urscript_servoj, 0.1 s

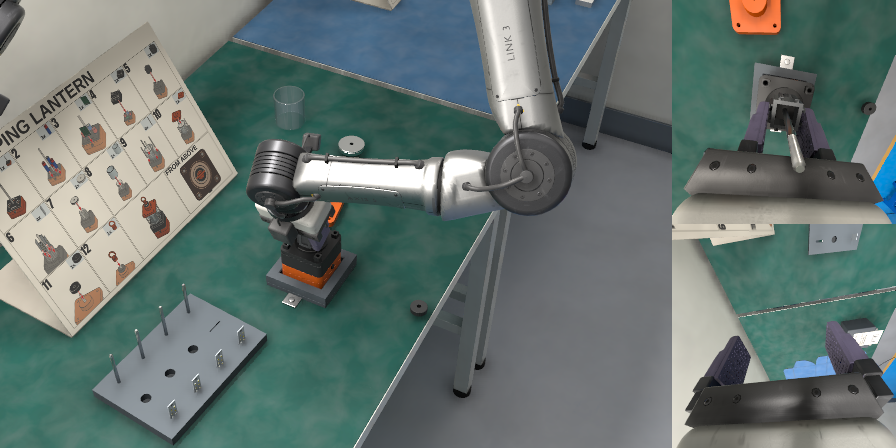R joints 47 16 -37 86 41 -115 38, 576 -150 359, 0 0 -100, 0 100 0, 94. L joints 24 31 -82 109 50 -87 76, 199 95 106, -37 0 -93, 0 100 0, 36. Torso joints 586. Base. Camera 1008 584 1046, -63 -34 -70, -47 88 -1
servoj([0.8236, 0.2876, -0.6499, 1.5079, 0.7202, -2.0103, 0.6689]) # right
rq_move(0) # right
servoj([0.4211, 0.5461, -1.4296, 1.8975, 0.8684, -1.5213, 1.3189]) # left
rq_move(156) # left
set_torso([0.586])
set_base([0.000, 0.000, 0.0000])

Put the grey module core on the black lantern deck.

servoj([0.4203, 0.5452, -1.4300, 1.8945, 0.8676, -1.5198, 1.3173]) # left
rq_move(116) # left
